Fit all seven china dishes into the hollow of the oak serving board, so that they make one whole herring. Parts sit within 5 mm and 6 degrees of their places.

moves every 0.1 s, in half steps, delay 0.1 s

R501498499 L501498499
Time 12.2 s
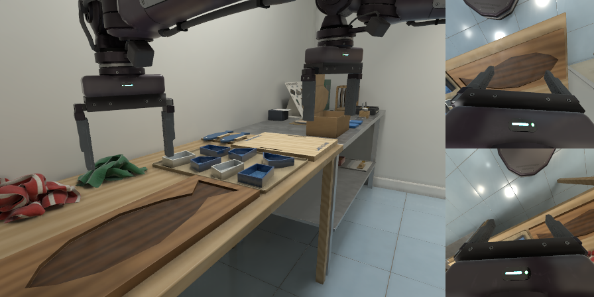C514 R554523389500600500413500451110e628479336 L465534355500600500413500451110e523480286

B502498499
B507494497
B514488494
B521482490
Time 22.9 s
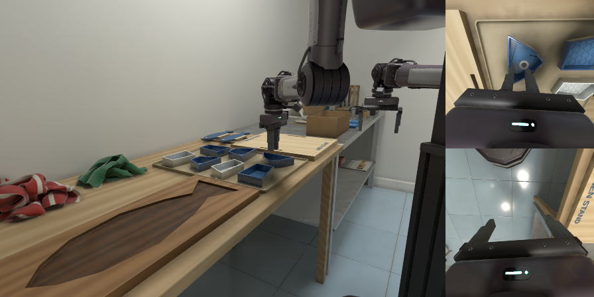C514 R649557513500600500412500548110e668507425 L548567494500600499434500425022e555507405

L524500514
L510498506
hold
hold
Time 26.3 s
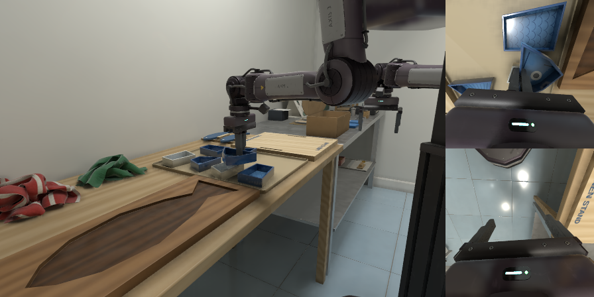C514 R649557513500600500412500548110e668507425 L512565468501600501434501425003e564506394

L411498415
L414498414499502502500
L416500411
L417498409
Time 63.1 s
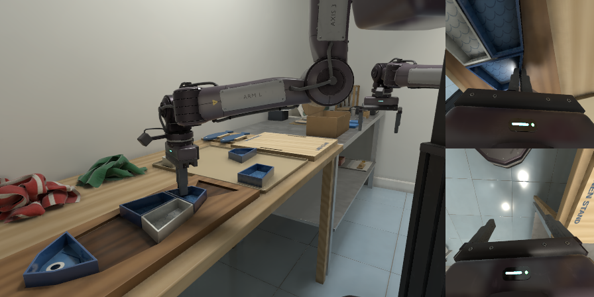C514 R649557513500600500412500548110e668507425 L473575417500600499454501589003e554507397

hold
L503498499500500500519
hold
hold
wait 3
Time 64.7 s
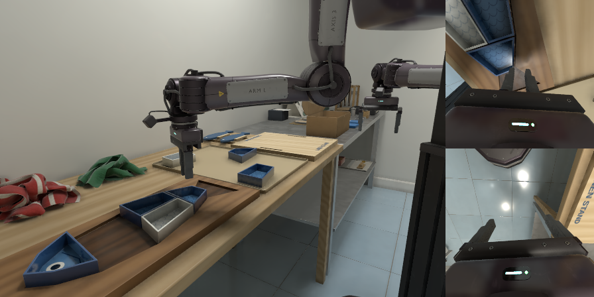C514 R649557513500600500412500548110e668507425 L478565429500600500458500591022e559507408

L551500611503516499500
L551500614503514499500
L550498616500514500500
L550498616500514500500
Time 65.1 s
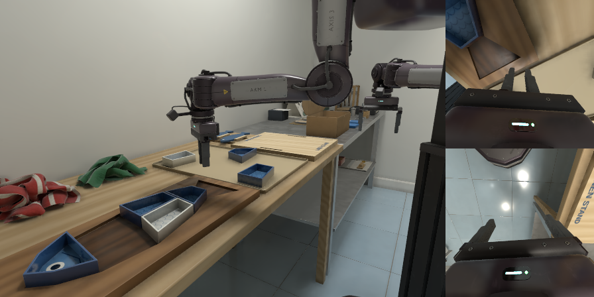C514 R649557513500600500412500548110e668507425 L489565453500600500468500595022e558507407

L552498617502516501500
L550498616502516501500
L550498616501514498500
L550498616501514498500
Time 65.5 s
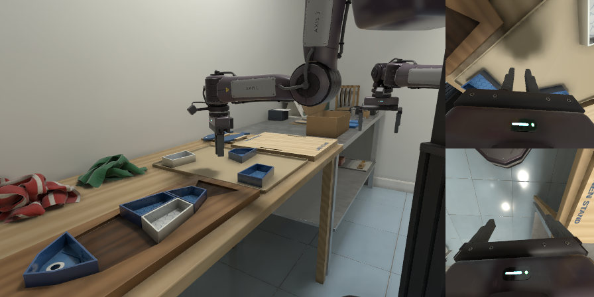C514 R649557513500600500412500548110e668507425 L500565479500600499480500598022e550507413

L550496616503514499500
L550498616502516501500
L550500613502516501500
L545502601503512499500
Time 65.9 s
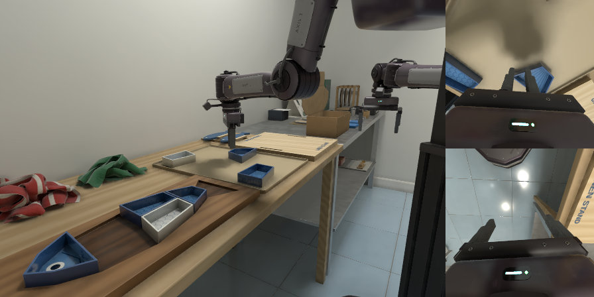C514 R649557513500600500412500548110e668507425 L511565505500600500491500600022e541503427

L540504586503510499500
L529504561500508500500
L516502535500506500500
L507500516
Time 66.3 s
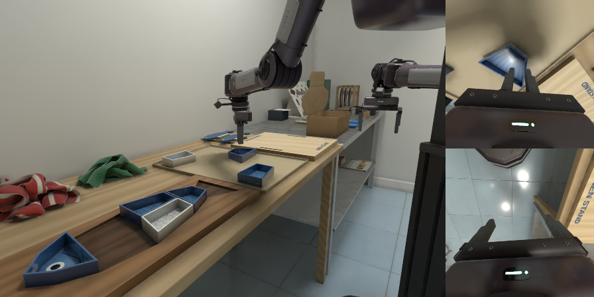C514 R649557513500600500412500548110e668507425 L518567522500600499498501600022e538497439

hold
hold
hold
hold
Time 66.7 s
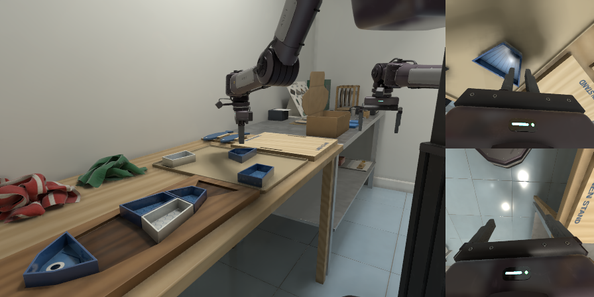C514 R649557513500600500412500548110e668507425 L518567523500600500499500600022e537497439

L501510498
L500524500
L500534500
L500538500502500501500
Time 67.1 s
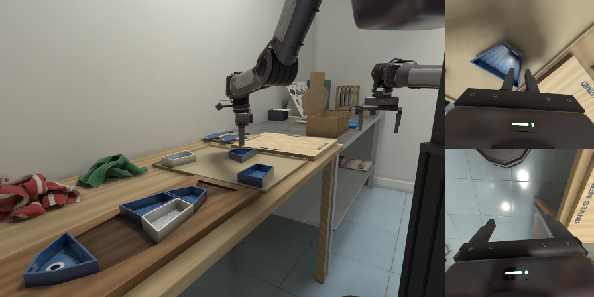C514 R649557513500600500412500548110e668507425 L518571524500600500499500600022e536496440

L501532498
L499520497
L499508497
hold
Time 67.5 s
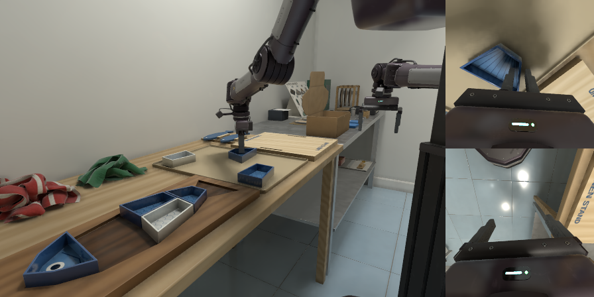C514 R649557513500600500412500548110e668507425 L518577524500600500499500600022e535495441

hold
L501496498500500500478
hold
hold
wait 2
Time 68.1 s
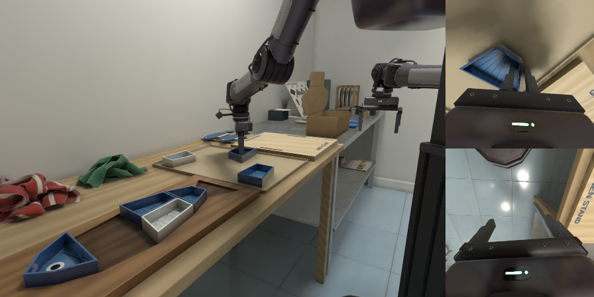C514 R649557513500600500412500548110e668507425 L518577524500600500499500600019e535495441

hold
hold
hold
L501482498
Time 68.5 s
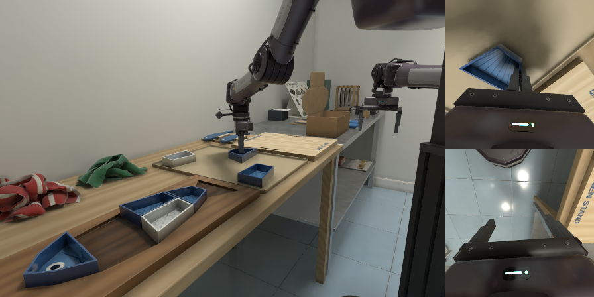C514 R649557513500600500412500548110e668507425 L518577524500600500499500600003e535495441

L502462497
L501446491500496500500
L497442482500492500500
L487458462500484500500
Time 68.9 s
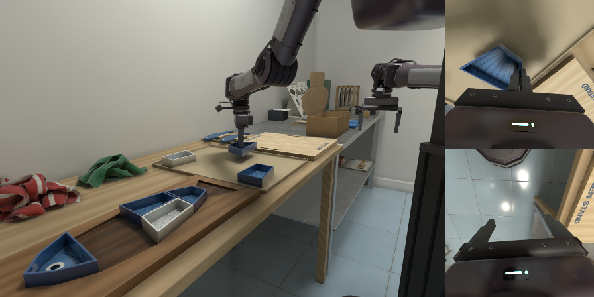C514 R649557513500600500412500548110e668507425 L517567522500600501496499600003e537498437

L478478438498474499500
L467492413498464499500
L461498398500456500500
L458500387500452500500
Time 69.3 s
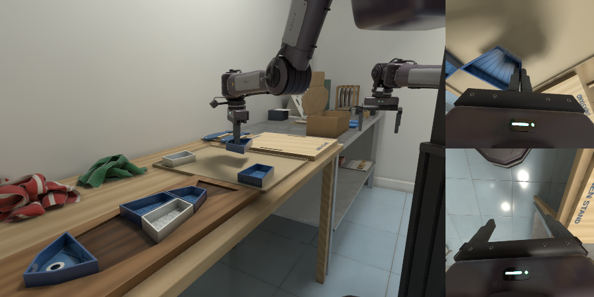C514 R649557513500600500412500548110e668507425 L511564505500600501470499595003e544504424

L457498384498450499500
L456498386498450499500
L458500387498450499500
L458500387498450499500
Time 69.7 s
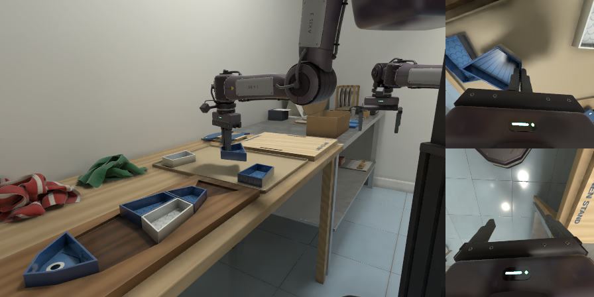C514 R649557513500600500412500548110e668507425 L501564480501600501436500577003e554507410

L458500387499450502500
L458498387499450502500
L456498386500450500500
L457500384498450499500
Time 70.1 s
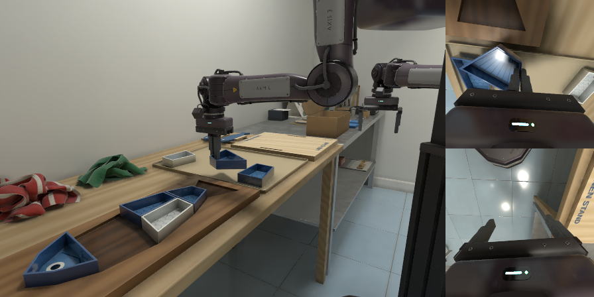C514 R649557513500600500412500548110e668507425 L491565455500600501412499547003e563507404

L459500388498452499500
L463500401498456499500
L468500416500464500500
L479502441500474500500
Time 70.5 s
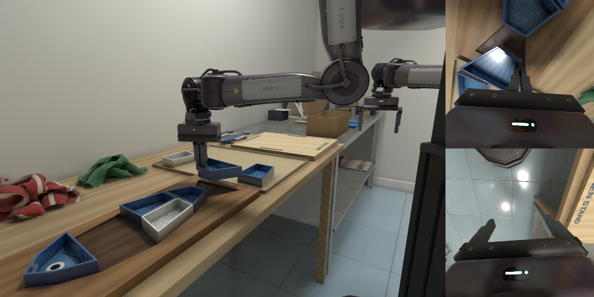C514 R649557513500600500412500548110e668507425 L483565433500600501401500516003e566506405

L488500465500484500500
L495498485
hold
hold
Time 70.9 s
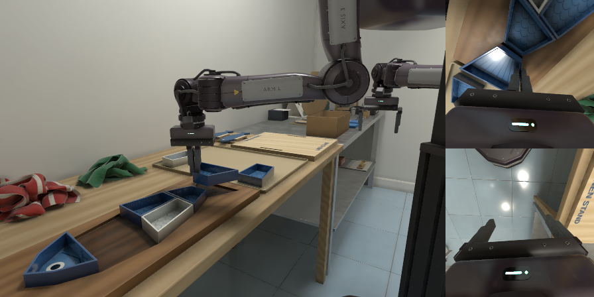C514 R649557513500600500412500548110e668507425 L481566428500600501400500509003e566506405

L501498498
hold
L500500500497500501500
L501502503
L502506501
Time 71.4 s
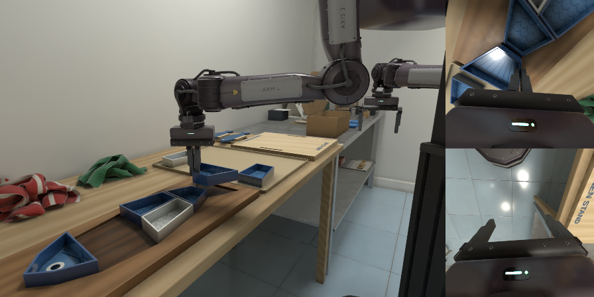C514 R649557513500600500412500548110e668507425 L481566428500600499400500509003e565507404

L501508498
L501510498
L503508499
L503508499
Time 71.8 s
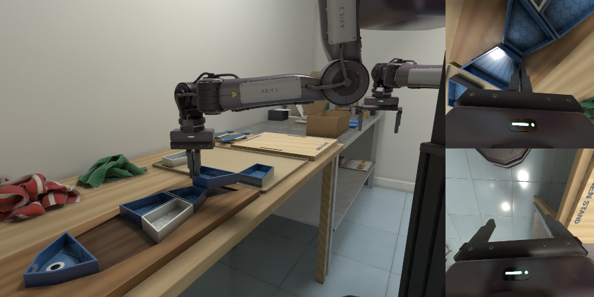C514 R649557513500600500412500548110e668507425 L481569428500600499400500509003e565507402

L501508498
L501510498
L501508498
L501508498
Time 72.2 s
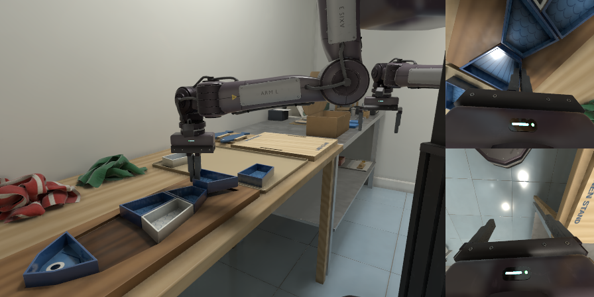C514 R649557513500600500412500548110e668507425 L480571428500600499400500509003e564507401

L501510498
L503510499
L503508499
L501508498
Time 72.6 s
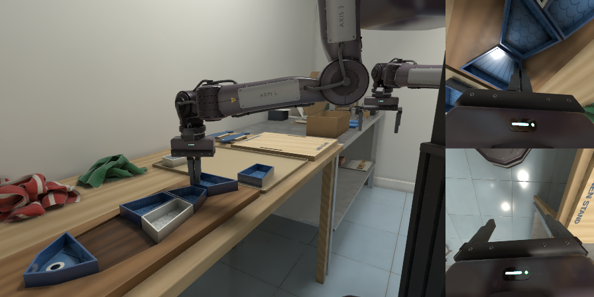C514 R649557513500600500412500548110e668507425 L481573428500600499400500509003e564507400

L501508498
hold
hold
L503500499500500500519
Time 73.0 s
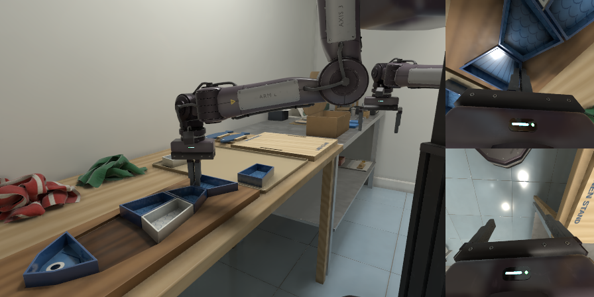C514 R649557513500600500412500548110e668507425 L480575428500600500400500509003e563507399

hold
hold
hold
hold
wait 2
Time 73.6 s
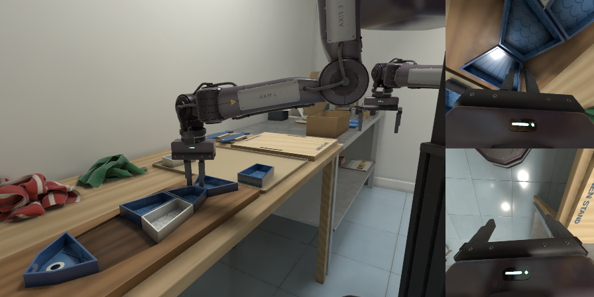C514 R649557513500600500412500548110e668507425 L481575428500600500400500509022e563507399

hold
hold
hold
L498498499
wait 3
L500480500
L501462503
